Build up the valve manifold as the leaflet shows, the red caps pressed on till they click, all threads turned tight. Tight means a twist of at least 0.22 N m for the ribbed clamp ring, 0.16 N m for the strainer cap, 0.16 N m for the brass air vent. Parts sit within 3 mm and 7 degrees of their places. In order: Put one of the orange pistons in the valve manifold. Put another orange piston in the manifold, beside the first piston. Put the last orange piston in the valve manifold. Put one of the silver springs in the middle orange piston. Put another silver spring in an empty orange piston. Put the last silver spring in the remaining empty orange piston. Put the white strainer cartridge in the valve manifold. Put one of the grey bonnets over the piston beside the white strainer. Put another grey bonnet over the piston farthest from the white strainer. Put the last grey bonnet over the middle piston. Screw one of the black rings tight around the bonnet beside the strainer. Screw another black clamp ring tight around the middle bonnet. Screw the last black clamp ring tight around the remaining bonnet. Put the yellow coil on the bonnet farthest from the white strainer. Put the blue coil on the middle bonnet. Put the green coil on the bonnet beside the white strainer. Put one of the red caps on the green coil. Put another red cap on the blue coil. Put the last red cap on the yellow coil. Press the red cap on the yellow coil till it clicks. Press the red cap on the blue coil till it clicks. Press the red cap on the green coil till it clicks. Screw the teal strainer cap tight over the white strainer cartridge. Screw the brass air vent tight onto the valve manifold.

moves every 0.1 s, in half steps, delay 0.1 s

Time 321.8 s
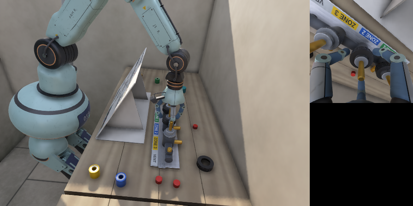C533 R525614401501600500498500600064t500460647i534520647m466520647e465491420

Rt500505500i495498500m505497500
Rt500503499i496498499m504498499
Rt500510497i487492495m513493495
Rt500518494i478487491m522488491
R500500500500504500500t500520493i475485489m524486489
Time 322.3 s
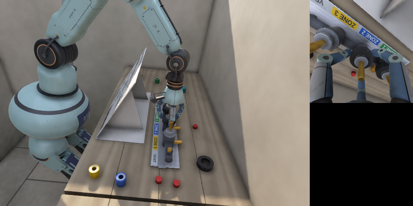C533 R525615401501600500499500600053t500465646i530518646m471517646e465491420

R500498500500524500500
R500498500500550500500i476486490m522486490
R500498500500576500500
R500498500500594500500
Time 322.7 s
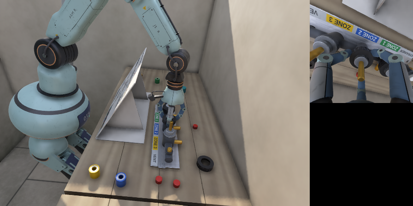C533 R525615401500600499524500597051t500466646i530517646m472516646e465491420

R500500500500604500500
R500500500502606499500
R500498500502604499500
R501500502500604500500
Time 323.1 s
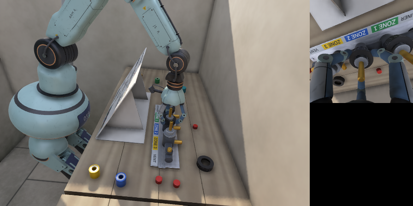C533 R525615400501600500585500553051t500466646i529517646m472516646e466491420

R501500502500604500500
R501498502500606500500
R501500502500604500500
R501500502500604500500
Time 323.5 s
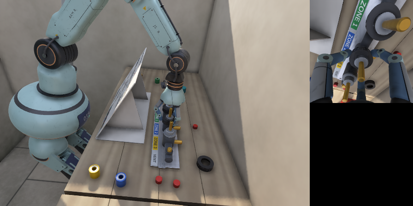C533 R525615400500600500598500478051t500465646i529517646m471516646e466491420

R501498502500604500500
R501500502499604498500
R501500502499604498500
R503498501502604499500
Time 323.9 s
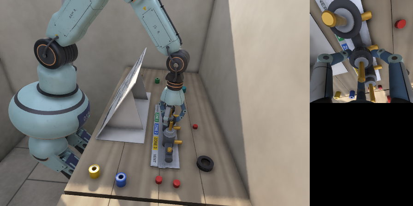C533 R525615400500600499554499416051t500466646i528517646m471516646e466491420

R503500501502604499500
R503500501500604500500
R503498503500606500500i479485490m524487489
R503500503499606498500
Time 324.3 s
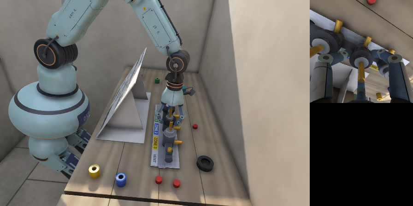C533 R525615400500600500480500402051t500466646i528518646m471516646e466491419

R503500501499604498500
R504498500500602500500
R504498500500592500500i475489490m520482490
R504498500500576500500
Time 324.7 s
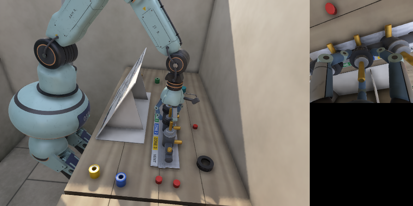C533 R525615401500600500418500443051t500467646i531514646m474520646e466491420

R504498499499546498500i473493490m519479490
Ri471496490m517476490
Ri470498490m516474490
Ri469499490m515473489
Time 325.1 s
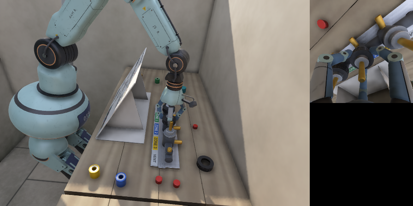C533 R525615401501600500406501466052t500467646i533511646m476523646e466491420

Rt500513496i477496493m515481492
Rt500505499i492499499m505493499
R502498499500502500500t500499500i501500500m500501500
Rt500497500i503502500m497502500
R502494499t500495500i504503500m496502500
R501472497500500500500t500488500i508509500m488502500
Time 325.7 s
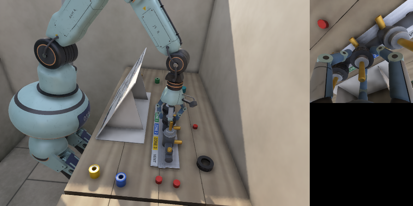C533 R525615401501600500406500466056t500465646i535512646m474525646e466491420

R502450495500494500500t500491500i505509500m486500500
R507436486500476500500i503508500m490499500
R516428476500456500500i500504500m496498500
R526436464500432500500
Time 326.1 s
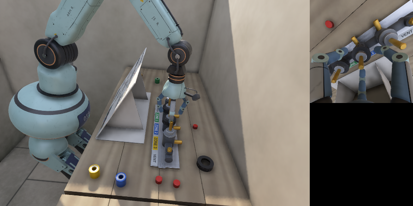C533 R526605399501600500409501459075t500455646i540520646m461525646e461488420

R533450454500414500500
R537470448498404501500i500501500m500499500
R538486446498398501500
R538504446500398500500
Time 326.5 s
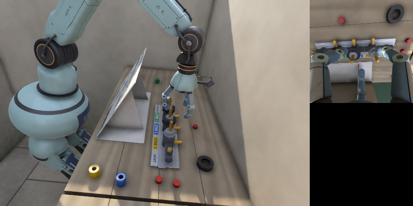C533 R533594390501600500448500415075t500455646i540522646m461524646e462488418

R538518446500398500500
R539532446500396500500
R537542446500396500500
R538550446499396498500
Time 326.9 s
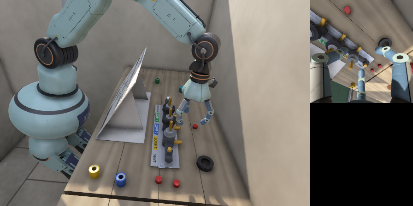C533 R541597378500600500522500402075t500455646i540523646m461523646e469497411

R538552446499398498500
R537554446499398498500
R535556447499400498500
R534554450499408498500
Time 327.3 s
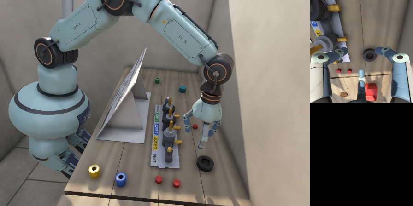C533 R549608367500600500584500445075t500455646i540523646m461523646e478510403

R530550458499420498500
R521542472497442499500
R513534484497466499500
R505518491500484500500
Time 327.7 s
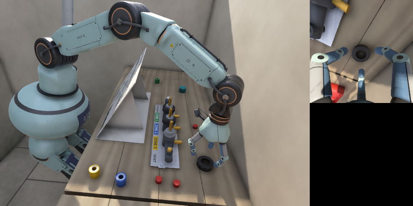C533 R555619358500600500600500500075t500455646i540523646m461523646e484524397

R501506497500496500500
hold
hold
hold
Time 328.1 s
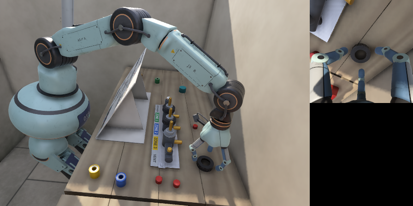C533 R556622357500600500600500507075t500455646i540523646m461523646e485527396

R499506498
R499512498
R500520500
R500526500
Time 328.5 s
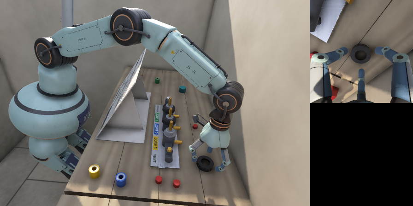C533 R556623356500600500600500507075t500455646i540523646m461523646e485527396

R498522501
R500514500
hold
R500502500
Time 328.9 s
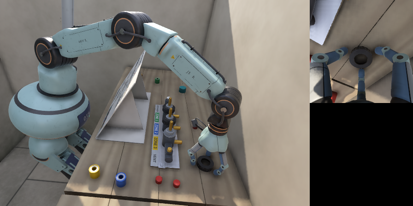C533 R556627356500600500600500507075t500455646i540523646m461523646e486529395

hold
hold
Rt500505500i495497500m505497500
Rt500511500i490494500m510494500
Rt500511500i490494500m510494500
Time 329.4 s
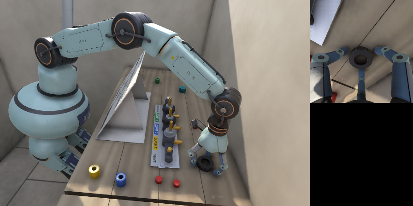C533 R556628356500600500600500507071t500457646i538522646m462522646e486530395

Rt500502500i497499500m503498500
Rt500508498i489494497m511493497
Rt500515496i480489493m519489493
R498498501500498500500t500521493i475486489m525486489
R495482504500490500500t500519494i477487490
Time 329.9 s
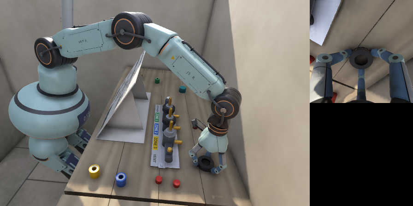C533 R556628356500600500600500507053t500465646i530517646m470517646e486530395

R489462509500476500500m523487490
R479444517500454500500i477486490
R467436524500432500500
R458428530500414500500
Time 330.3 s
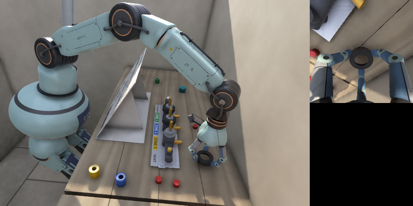C533 R553621358501600500597500526051t500466646i529517646m471517646e483522397

R453426532500402500500
R451426535501398502500
R451430535501398502500
R451440535501396502500
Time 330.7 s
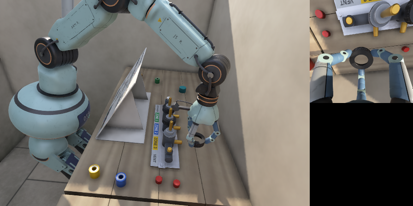C533 R543605365501600500558500582051t500466646i529517646m471517646e474505403

R451450535499398503500
R451466535498398501500
R451480535500400500500
R456498531501408502500
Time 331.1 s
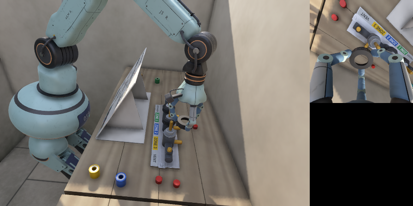C533 R533594373501600499484501599051t500466646i529517646m471517646e464492410

R463512526501422502500
R475532519501444502500
R485548510500466500500
R493556505500484500500
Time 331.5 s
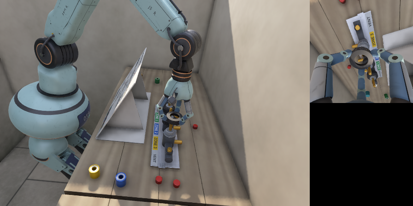C533 R525596378501600500433501574051t500466646i529517646m471517646e459488413

R498554501
R500534500
R500510500500500500500
hold
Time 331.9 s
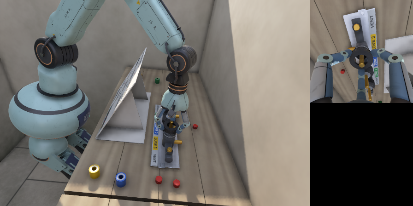C533 R524607379500600500428500569051t500466646i529517646m471517646e463491412

hold
R500500500
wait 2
R500504500
R500510500
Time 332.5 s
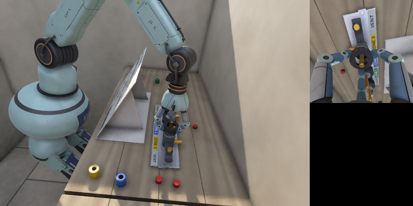C533 R524607379501600500428501569051t500466646i529517646m471517646e463491412

R500520500
R500528500
R500524500
R500514500
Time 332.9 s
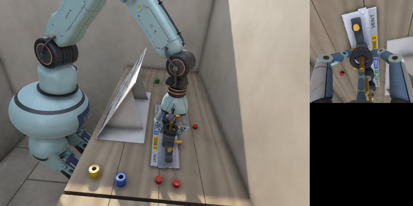C533 R524611379501600500428501569051t500466646i529517646m471517646e465492411

R500506500
hold
hold
R502502499500524500500
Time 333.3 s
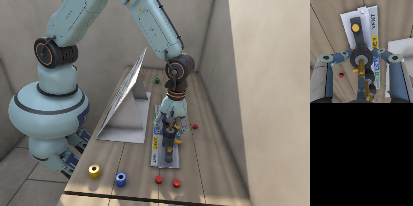C533 R524613379501600499428501569051t500467646i530518646m472517646e465493411

R502502499500554500500
R502502499500580500500
R502502499502598499500
R500502500502606499500
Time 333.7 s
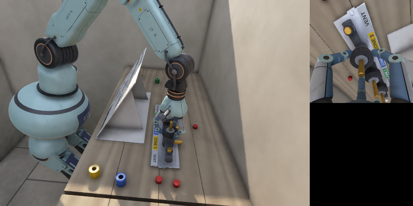C533 R524613379501600499456501590051t500467646i530517646m472517646e465493411

R501502502502610499500
R501502502503608501500
R501502502503610501500
R501502502500610500500
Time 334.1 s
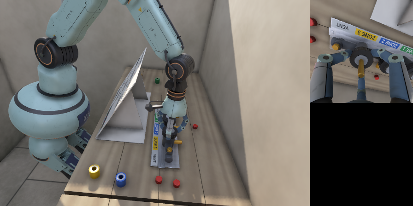C533 R524613379500600499534500594051t500467646i530517646m472517646e465493411

R501502502500608500500
R501502502502608499500m521488491
R501502502501606497500
R501502502499608498500
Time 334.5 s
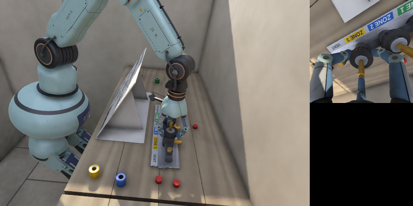C533 R524613379500600499592500540051t500466646i530517646m472516646e466493411

R503502501500608500500
R503502501502608499500
R503502501501608497500
R503502501499608498500
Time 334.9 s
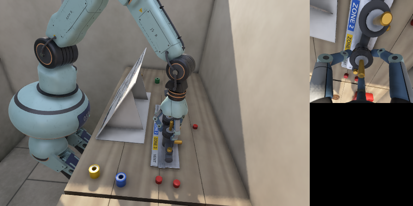C533 R524613379500600500592500462051t500466646i529517646m471516646e466493410

R503502501499608498500
R503502501500608500500
R503502501500610500500
R503502501499608498500m523489491
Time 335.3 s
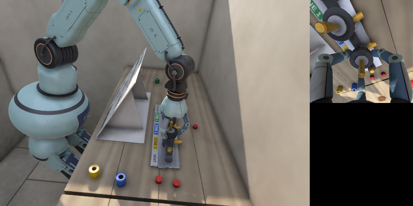C533 R524613379500600500536500407051t500467646i529517646m471516646e466493410

R503502501499608498500
R503502501500608500500
R503502501498608501500
R502502499498608501500
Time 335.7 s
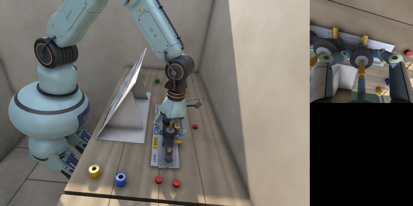C533 R524613379501600500457501410051t500467646i529518646m471517646e465493410

R502502499500606500500
R502502499500608500500
R502502499500606500500
R502502499500594500500
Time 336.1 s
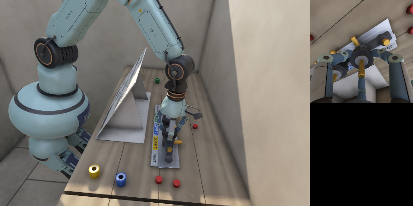C533 R524613379501600500405501468051t500467646i529518646m471518646e466493410

R502502499500578500500
R500502500498546501500
hold
hold
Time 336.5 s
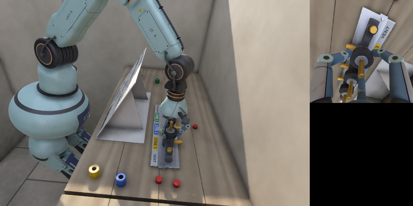C533 R524613379501600499403501523051t500467646i530518646m472518646e465493411

hold
Rt500509497i488492496m512493496
Rt500501500i500500501m501500500
R502502499501498502500t500498500i502501500m498501500
R502502499501494502500t500496500i503502500m497502500
R500502500500478500500m497501500
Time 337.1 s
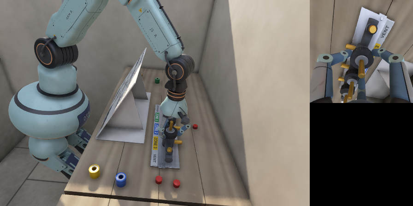C533 R524613379500600499403501523055t500466646i531519647m470519646e466493411

R500500500500458500500m498501500
R500498500500430500500m498501500
R500500500500408500500t500498500i501500500
R500500500500398500500t500498501m498500500
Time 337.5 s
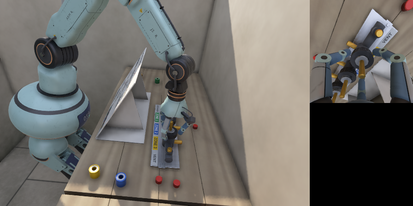C533 R524613379500600499400500492060t500463646i533520646m468520646e466494411

R500500500500396500500
R500500500500396500500
R500500500500394500500t500499500
R500500500500394500500
